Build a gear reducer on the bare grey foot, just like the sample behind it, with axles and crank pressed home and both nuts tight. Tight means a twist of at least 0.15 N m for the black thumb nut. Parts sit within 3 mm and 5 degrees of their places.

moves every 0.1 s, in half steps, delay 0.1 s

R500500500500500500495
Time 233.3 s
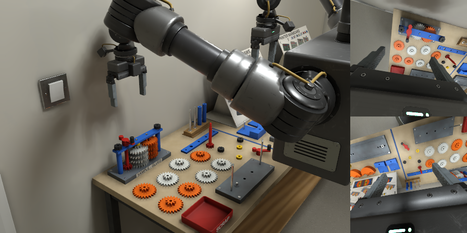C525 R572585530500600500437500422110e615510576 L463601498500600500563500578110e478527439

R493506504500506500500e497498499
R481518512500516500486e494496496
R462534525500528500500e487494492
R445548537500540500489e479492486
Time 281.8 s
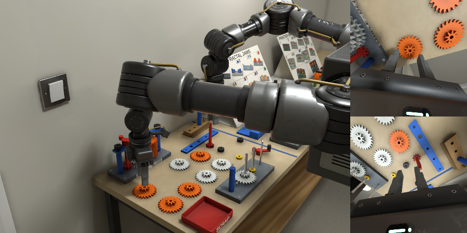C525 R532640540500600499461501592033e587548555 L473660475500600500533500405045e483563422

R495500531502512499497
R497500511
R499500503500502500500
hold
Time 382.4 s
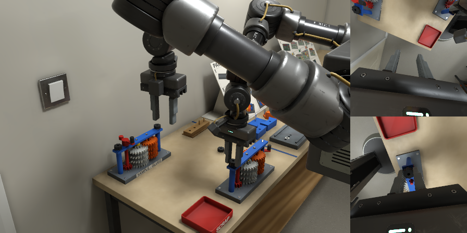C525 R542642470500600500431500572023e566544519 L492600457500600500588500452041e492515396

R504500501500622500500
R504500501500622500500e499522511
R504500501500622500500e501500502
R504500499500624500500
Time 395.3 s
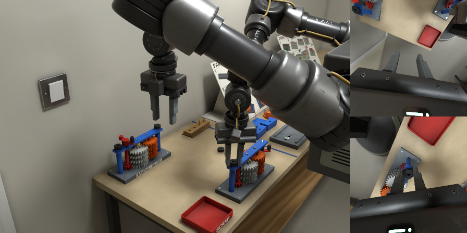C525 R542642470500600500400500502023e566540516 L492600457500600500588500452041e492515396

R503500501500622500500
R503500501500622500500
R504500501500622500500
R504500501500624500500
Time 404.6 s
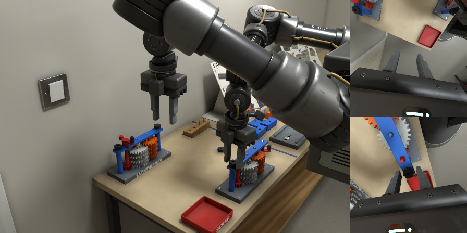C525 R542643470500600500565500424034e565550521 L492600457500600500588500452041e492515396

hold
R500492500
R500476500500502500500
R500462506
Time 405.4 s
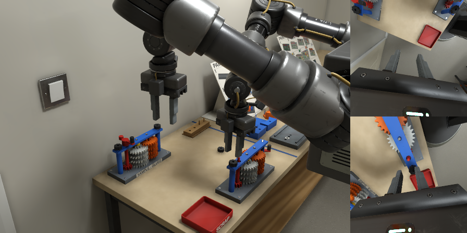C525 R542635475499600500563501423031e568542523 L492599456500600500588500452041e492515396

R500526605500510500500e535512575
R500528611500510500500
R500528611500510500500
R501528613500512500500
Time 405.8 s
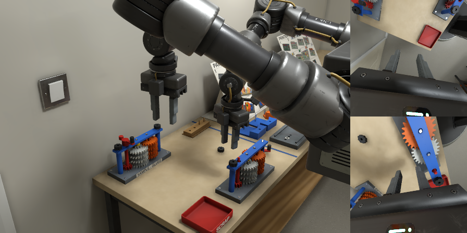C525 R542640496500600500558500419035e574543537 L492600457500600500588500452041e492515396

R500528611500512500500
R500528611500510500505
R500528611500510500500
R500534605500510500500e534518541
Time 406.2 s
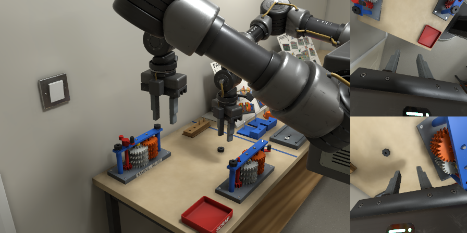C525 R541646519500600500552500415040e583548551 L492600457500600500588500452041e492515396

R500546590502510499497
R499556570
R500558540
R499546517501502502500
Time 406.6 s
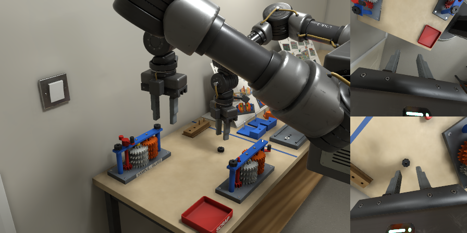C525 R541656535501600500548500412037e588553558 L492600457500600500588500452041e492515396

R501526504
R500510500
hold
hold
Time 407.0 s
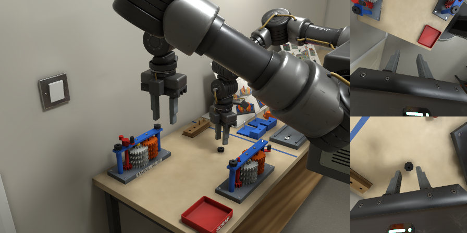C525 R541660536500600500547500412037e588558559 L492599457500600500588500452041e492515396

R500498500
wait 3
R500516500
R500534500500498500500
R500546500
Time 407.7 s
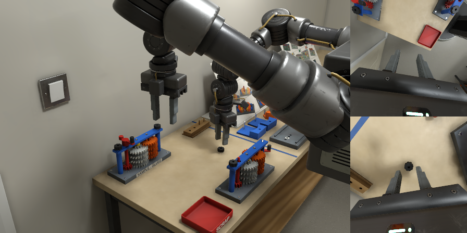C525 R541661536500600500547500412037e588559559 L492599457500600500588500452041e492515396

R500544500
R500528500
R500512500500500500464
hold
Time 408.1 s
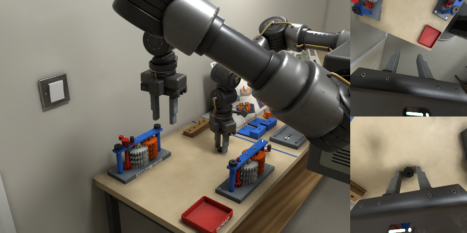C525 R541669536500600500548500412037e587565558 L492600457500600500588500452041e492515396

hold
hold
hold
hold
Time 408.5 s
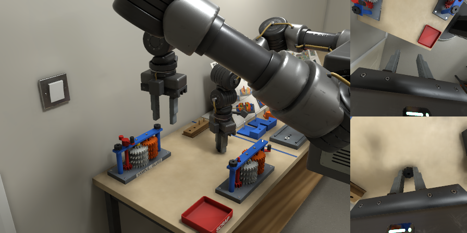C525 R541670536500600500548500412023e587565558 L492600457500600500588500452041e492515396

R500496500
R502480499
R502460499500496500500e506466504
R503442497500484500500e504448501
R508436491500470500500
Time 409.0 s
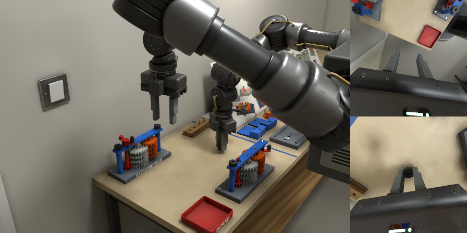C525 R541666536500600500548500412023e587562558 L492600457500600500588500452041e492515396

R511446488500452500500
R515462487500438500500
R517474486499430498500
R516476484500428500500e502462493
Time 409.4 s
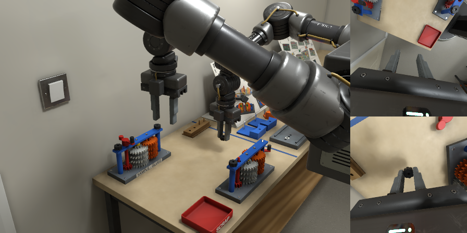C525 R543655534499600500572501431023e589552559 L492600457500600500588500452041e492515396

R517476482500424500500
R517474482500424500500
R517474482499424498500
R518476484499424498500
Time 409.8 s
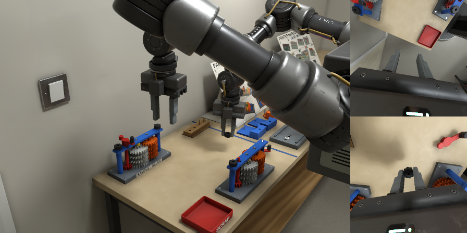C525 R546650531499600500597501476023e590545557 L492600457500600500588500452041e492515396

R518476484500424500500e506462492
R518476484500426500500e505462490
R517474482500426500500e505464490
R517474482500424500500e505466490
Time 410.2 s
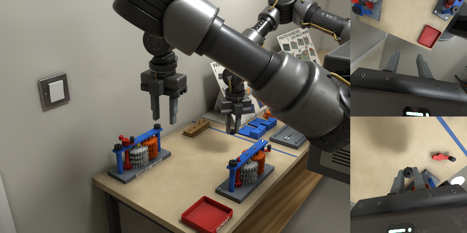C525 R550646528500600500596500528023e591538556 L492600457500600500588500452041e492515396

R518476484500424500500e506470492
R518480484500426500500e509488503
R516480484500426500500e510492505
R518484484499426498500e506490500
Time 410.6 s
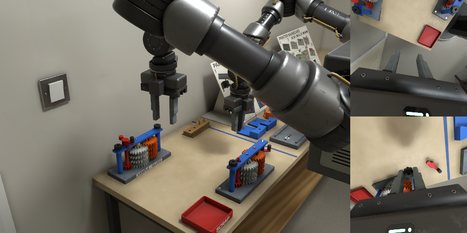C525 R553641524500600500569500572023e592533555 L492600457500600500588500452041e492515396

R516484484499424498500e504478492
R517488482500424500500e503478491
R517490482500424500500e501480491
R518494484500424500500e502482493
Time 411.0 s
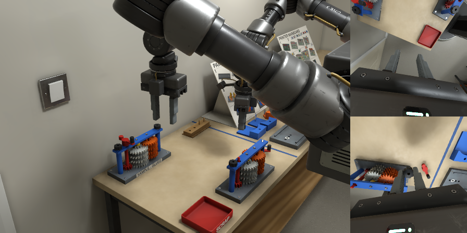C525 R557638521500600500524500597023e593529554 L492600457500600500588500452041e492515396

R518496486500424500500e499486492
R518498484498424501500e499488492
R517500482498424501500
R517502482500424500500
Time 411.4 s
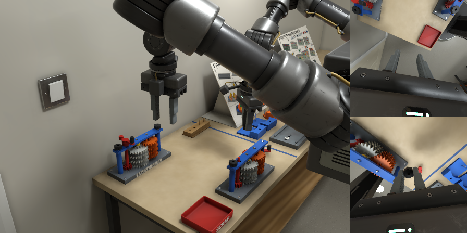C525 R560637518500600500471500596023e593526552 L492600457500600500588500452041e492515396

R518504484500426500500
R518502484500424500500
R518502484500424500500e494492487
R515502482500424500500
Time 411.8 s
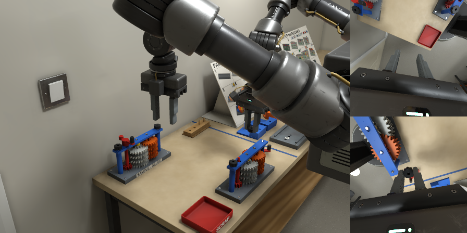C525 R564637515500600500427500568023e592526551 L492600457500600500588500452041e492515396

R516502484500426500500
R518502484499424498500
R518502484500424500500
R518502484500424500500e493492485
